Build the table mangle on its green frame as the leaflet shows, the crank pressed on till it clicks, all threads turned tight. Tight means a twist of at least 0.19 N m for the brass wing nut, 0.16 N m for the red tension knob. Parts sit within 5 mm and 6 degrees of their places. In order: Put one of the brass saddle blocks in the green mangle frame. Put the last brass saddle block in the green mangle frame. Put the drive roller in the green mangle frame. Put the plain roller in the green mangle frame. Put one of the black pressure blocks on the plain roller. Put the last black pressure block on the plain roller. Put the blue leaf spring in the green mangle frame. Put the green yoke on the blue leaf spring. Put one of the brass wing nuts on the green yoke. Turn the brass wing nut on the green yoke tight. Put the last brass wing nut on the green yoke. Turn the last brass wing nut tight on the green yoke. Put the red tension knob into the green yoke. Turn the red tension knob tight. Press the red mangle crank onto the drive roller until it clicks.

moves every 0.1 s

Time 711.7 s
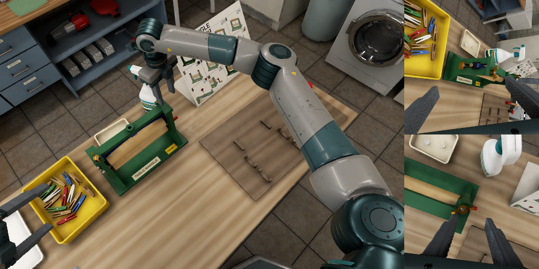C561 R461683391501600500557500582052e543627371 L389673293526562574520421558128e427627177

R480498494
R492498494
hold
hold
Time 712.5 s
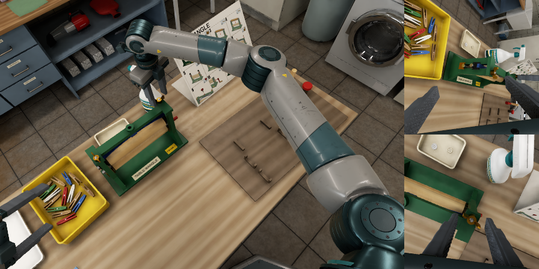C561 R456683390500600500555500584052e539627369 L389673293526562574520421559128e427627177

R501501498500479500500
R501503498500457500500
R501505499501440500500
R501506499501434500500
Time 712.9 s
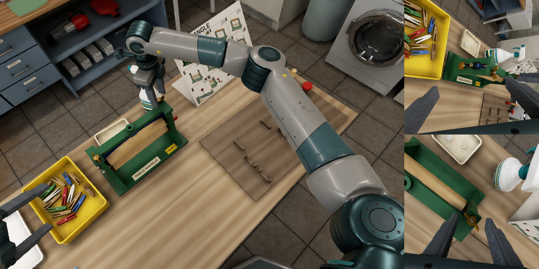C561 R456684390500600500522500598052e539627369 L389673293526562574520421559128e427627177

R501506499500432500500
R501505498500435500460
R501503498500453500460
R501501498500474500465
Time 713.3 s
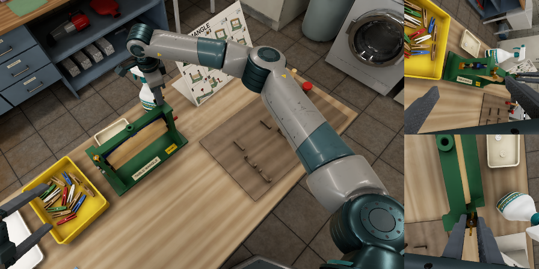C561 R456686390500600500453500588018e539627369 L389673293526562574520421559128e427626177

R501500498500490500500
R501500498500501500500
R501500498500519500500
R501500498500539500500
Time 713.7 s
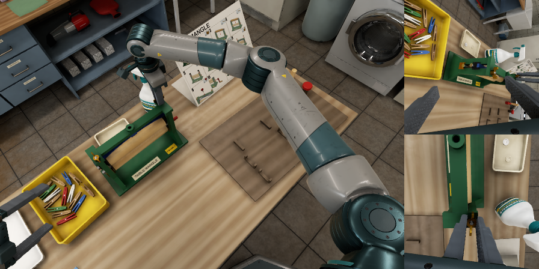C561 R456686390500600500449500586017e539627369 L389673293526562574520421559128e427627177

R501500498500555500500
R501500498500562500500
R501500498500564500500
R501500498500563500500
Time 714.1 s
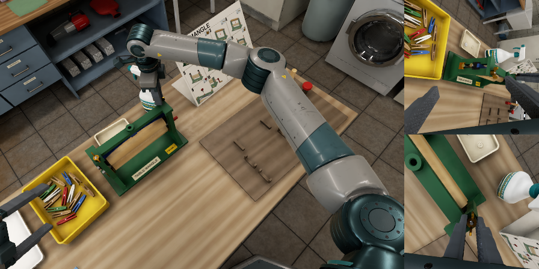C561 R456686390500600500510500600017e539628369 L389673293526562574520421559128e427627177

R501500498500559500500
R501500498500555500500
R501500498500551500500
R501500498500550500500
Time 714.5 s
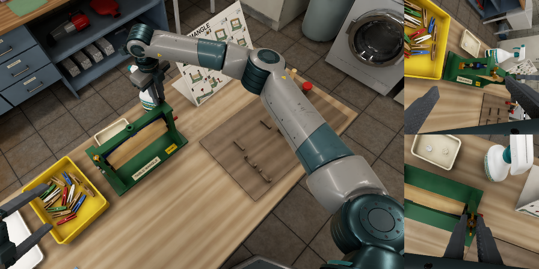C561 R456686390500600500566500575018e538629369 L389673293526562574520421559128e427627177

R501500498500550500500
R501500498500547500500e496501498
R501500498500535500500
hold
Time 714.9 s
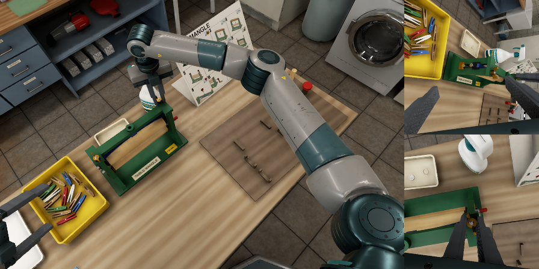C561 R456686390500600500594500535018e539629369 L389673293526562574520421558128e427626177

hold
hold
hold
hold
R501499499500502500517
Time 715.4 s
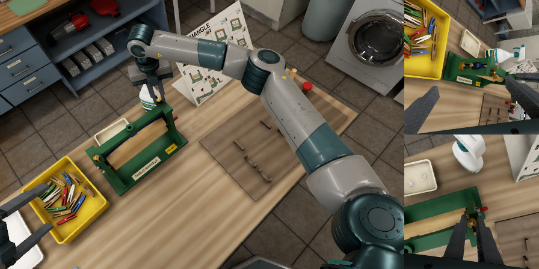C561 R456686390500600500596500529018e539629369 L389673293526562574520421559128e427626177

hold
hold
hold
R502491498
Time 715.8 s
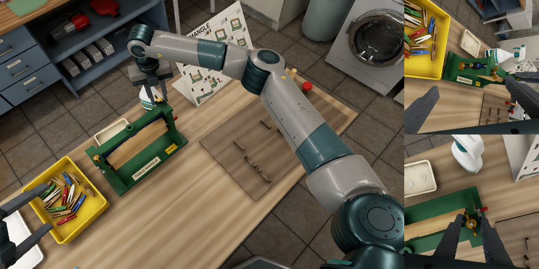C561 R456686390500600500596500528035e539629369 L389673293526562574520421559128e427626177

R504479499500499500500
R516471503500494500504
R534471509500487500500
R552478515500481500504
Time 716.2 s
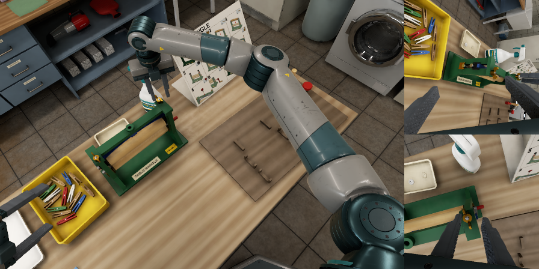C561 R460680391500600500594500533039e542627370 L388673293526562574520421558128e427626177

R563484519500477500500
R568489521500475500503
R570493521500474500500
R570495521500473500504
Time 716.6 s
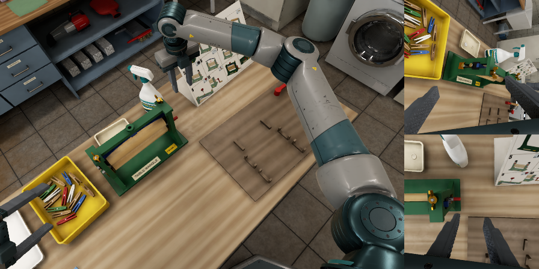C561 R481675398500600500582500557046e562625374 L389673293526562574520421558128e427626177

R570497521500473499500
R570497521500474499504
R570497521500474499500
R570498521500474500504
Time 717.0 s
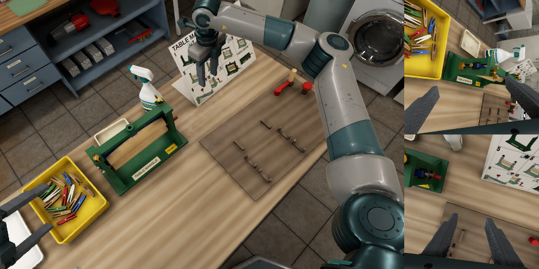C561 R503675405500600501562500579054e582623375 L389673293526562574520421558128e427626177

R570499521499474500500
R570499522500474500503
R570499521500474499500
R570498521500473499500
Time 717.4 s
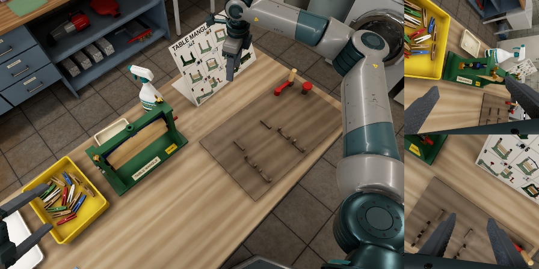C561 R526675412500600500536500593061e601620371 L389673293526562574520421558128e427626177

R570498521500473499500e543493487
R570500521500473500503e541496486
R569502522500473500500
R569509521500473500500
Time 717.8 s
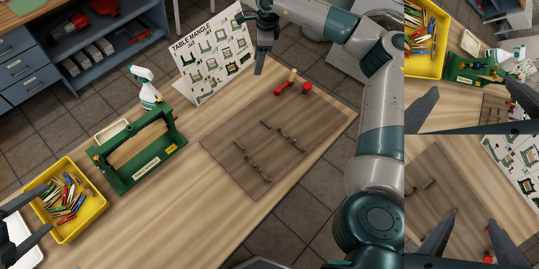C561 R548675419500600500506500600064e615617366 L389673293526562574520421558128e427627178

R567517520500472500500
R564526519500472500500
R560533518501472500500
R557539518501472500500
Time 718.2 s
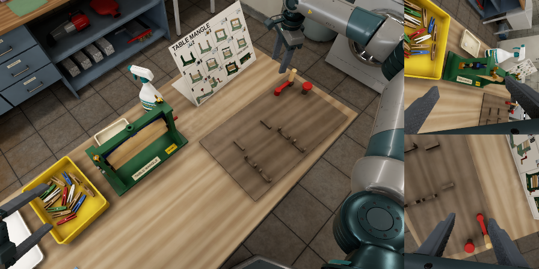C561 R569683426500600499475501597064e625615361 L389673293526562574520421558128e427627178

R554544517501473500500
R553547516501473499500e507506497
R551548515501473499500
R550549515501473500500
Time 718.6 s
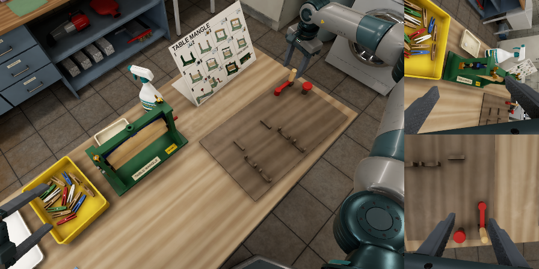C561 R586698432500600500447500585064e629616359 L389673293526562574520421559128e428627178

R550549515501474500500
R550549515501474500500
R549549515501474500500
R545544513501476500500
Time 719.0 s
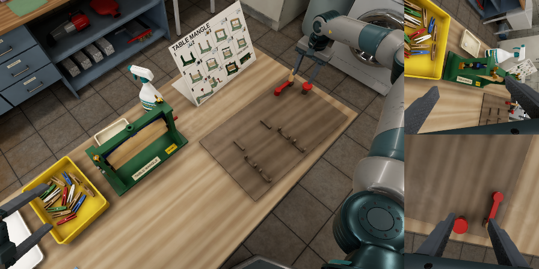C561 R602715437499600500424500565064e628619360 L389673293525562574520421559128e427627178

R537536511501480499500
R526523508501486499500
R515512504
hold
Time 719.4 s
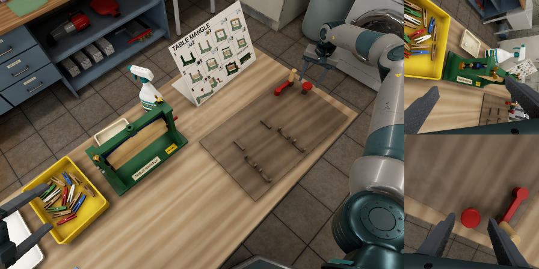C561 R612725440500600500414500550064e624623362 L389673293525562574520421559128e427627178

hold
hold
R500498498500500500500
R500500498
R500508498
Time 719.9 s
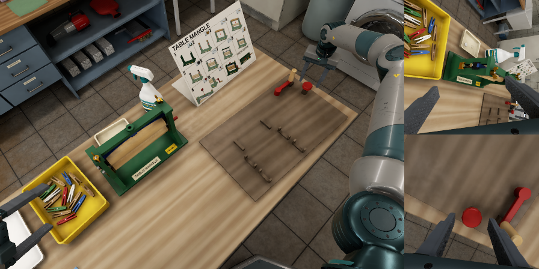C561 R613726440500600500413500550064e623623362 L389673293526562574520421559128e428627178

R500516498
R500519498
R500517498
R500510498
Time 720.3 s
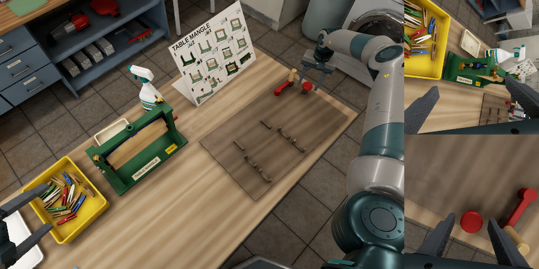C561 R613732440500600500413500550064e620624364 L389673293526562574520421559128e428627178

R501504498
hold
hold
hold
R500498498500500500460
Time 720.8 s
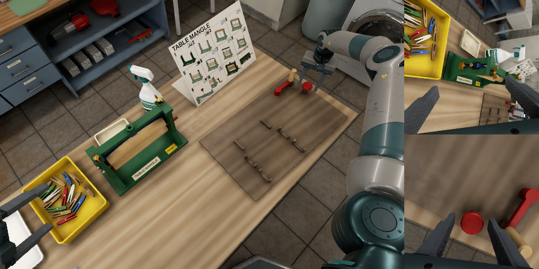C561 R613733440500600500413500550064e619625365 L389673293525562574520421559128e427627178

R500498498500500500460
R500498498500500500460
R500498498500500500460
hold
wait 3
